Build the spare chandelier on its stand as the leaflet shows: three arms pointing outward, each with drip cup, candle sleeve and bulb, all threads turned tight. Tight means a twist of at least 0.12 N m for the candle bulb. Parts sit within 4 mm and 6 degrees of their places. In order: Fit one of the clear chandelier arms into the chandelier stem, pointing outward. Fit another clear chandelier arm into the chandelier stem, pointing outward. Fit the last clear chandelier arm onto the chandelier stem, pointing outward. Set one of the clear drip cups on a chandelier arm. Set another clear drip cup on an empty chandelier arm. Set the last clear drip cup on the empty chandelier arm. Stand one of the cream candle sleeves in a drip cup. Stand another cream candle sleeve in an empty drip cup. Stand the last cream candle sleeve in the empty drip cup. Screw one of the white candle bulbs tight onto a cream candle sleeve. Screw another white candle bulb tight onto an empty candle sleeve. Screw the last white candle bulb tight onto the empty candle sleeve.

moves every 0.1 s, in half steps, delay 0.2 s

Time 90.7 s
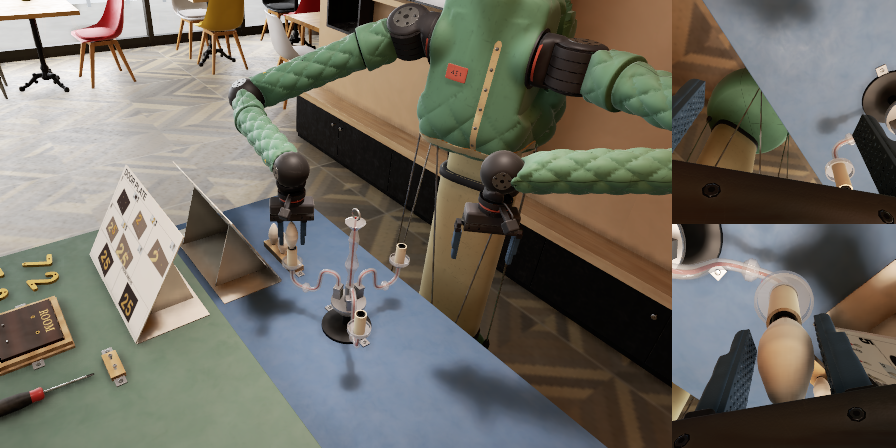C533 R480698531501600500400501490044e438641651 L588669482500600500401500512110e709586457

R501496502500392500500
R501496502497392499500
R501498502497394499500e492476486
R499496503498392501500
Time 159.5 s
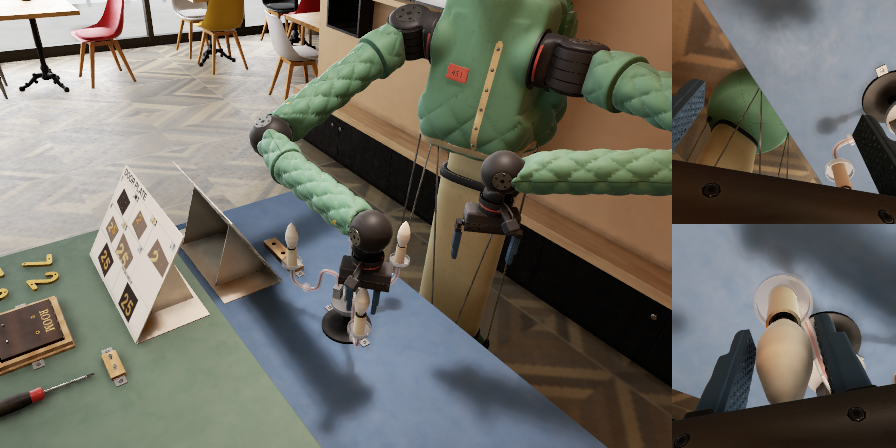C533 R523698469499600502402499520044e464642580 L589669482500600500401500512110e709586457

R499496503499394498500
R499496503501398497500
R502498504501398497500e501474482
R501498502501396497500
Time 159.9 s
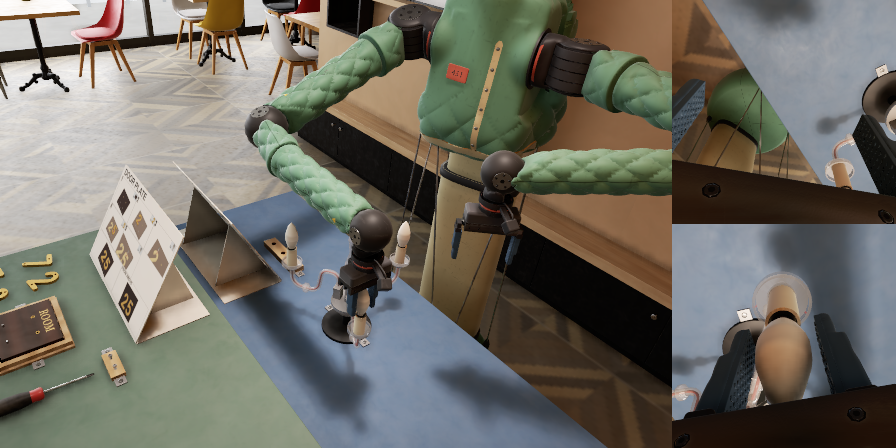C533 R523698469499600502424500435044e461635579 L589669482500600500401500512110e709586457

R499496503501396497500
R499496503499396498500
R502496504499396498500e504476483
R502496504501394497500
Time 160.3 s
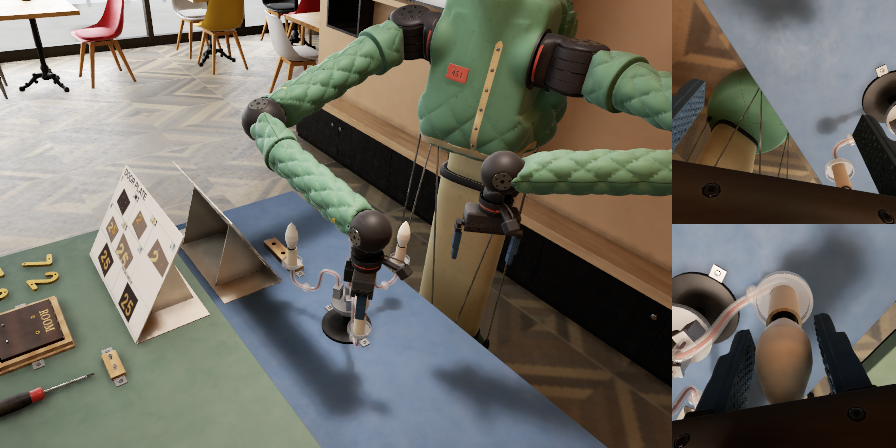C533 R523699469499600502483502402044e459629577 L589669482500600500401500512110e709586457

R499496503501396497500
R499496503501394497500
R499496503499396498500e504480485
R502498504499404498500
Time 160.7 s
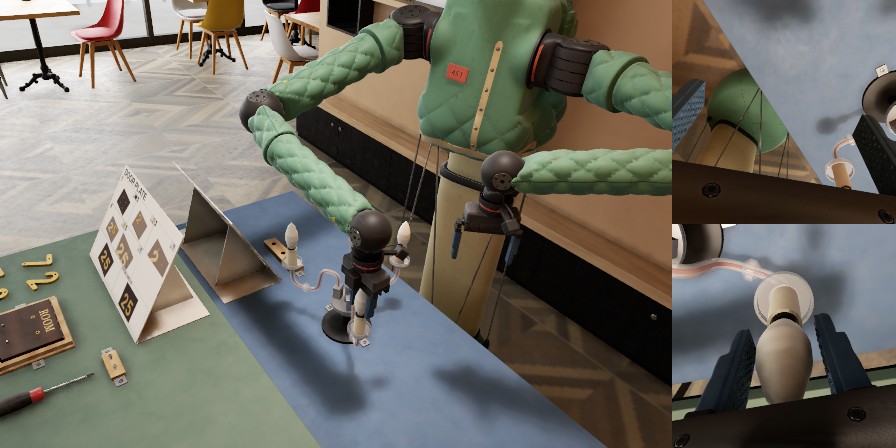C533 R523698469499600502567502425044e458624576 L589669482500600500401500512110e709586457

R499496503499440498500
R500496504499478498500
R499496503500496500500
hold
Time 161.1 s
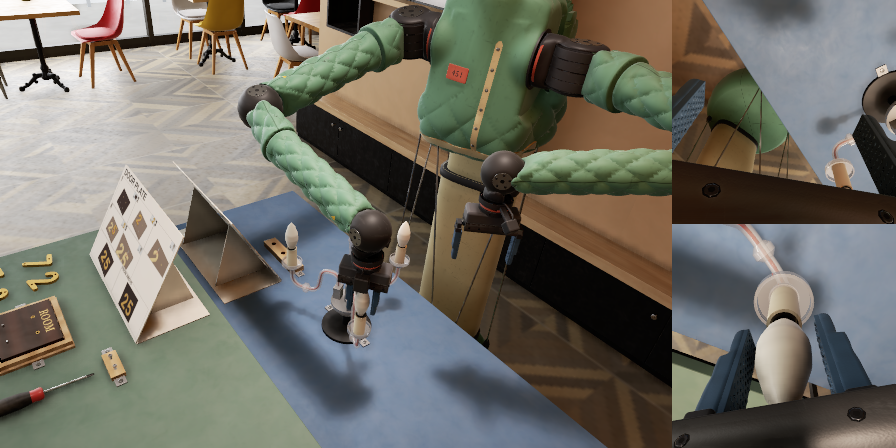C533 R523699469500600502596501471044e458619575 L589669482500600500401500512110e709586457

R501498502500502500484
hold
R500496504
R500496504
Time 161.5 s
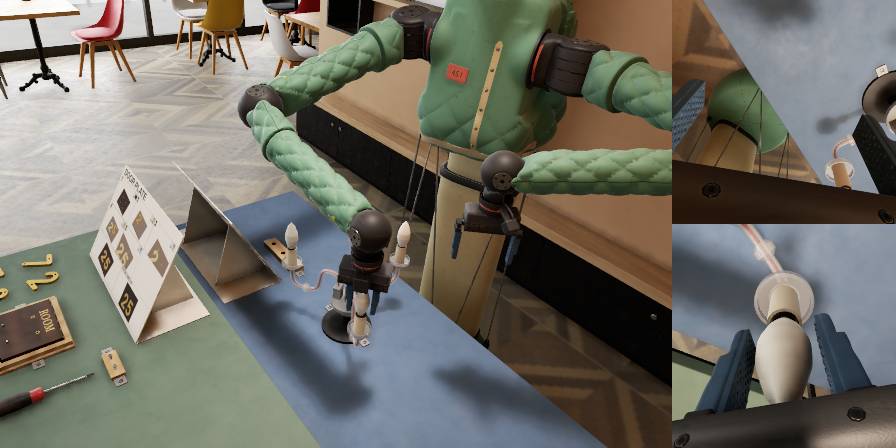C533 R523699469500600502596501472044e458619575 L589669482500600500401500512110e709586457

R500496504500506500500
R500498504500544500500
R499498503499584503500e512520493
R499498503499602503500
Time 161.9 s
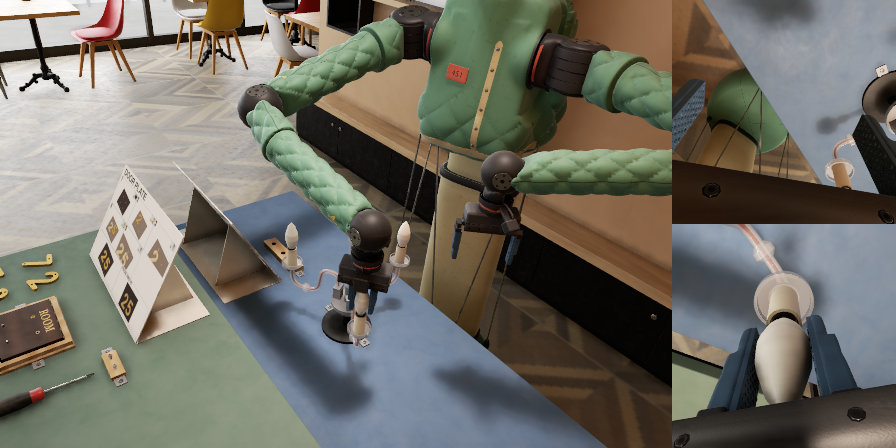C533 R523698469500600502596501471033e458620575 L589669482500600500401500512110e709586457

R500498504499604503500
R500498504498602501500e512526497
R501498502498602501500
R499498503499604503500
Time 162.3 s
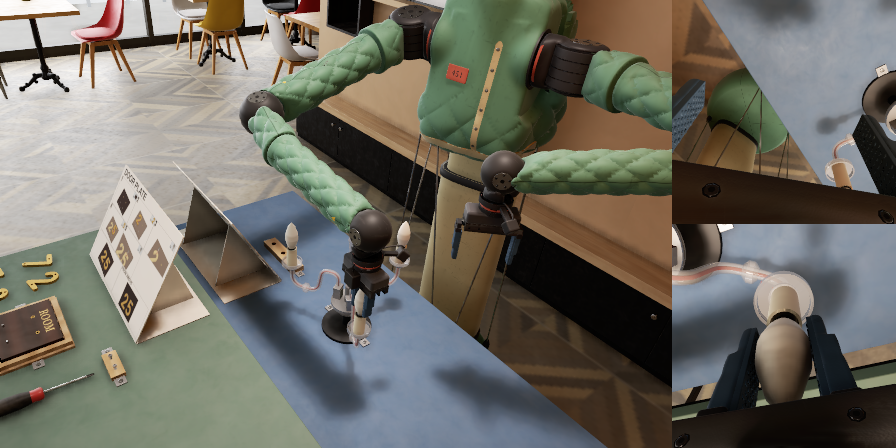C533 R523699469499600502544502410033e458624576 L589669482500600500401500512110e709586457

R501498502499602503500
R501498502498604501500e513528499
R501498502499604503500
R499496503497604503500
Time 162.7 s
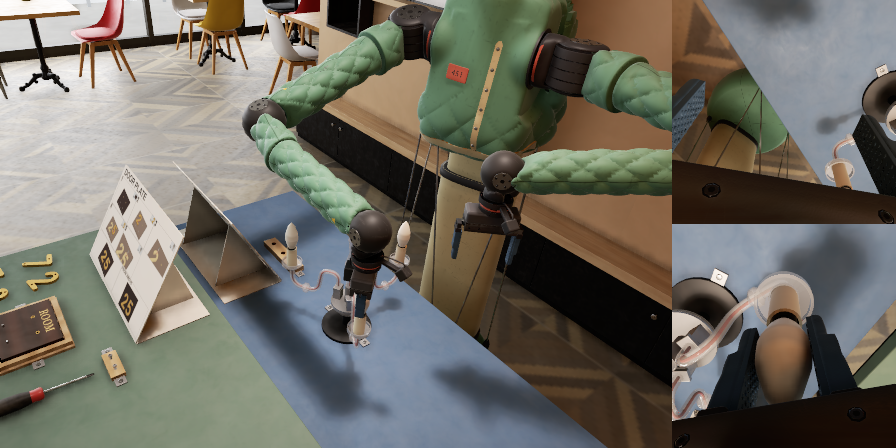C533 R523699469499600502468502405033e460630577 L589669482500600500401500512110e709586457

R499496503497602503500
R499498503499606503500e517532499
R499498503499606503500
R501498502499604503500
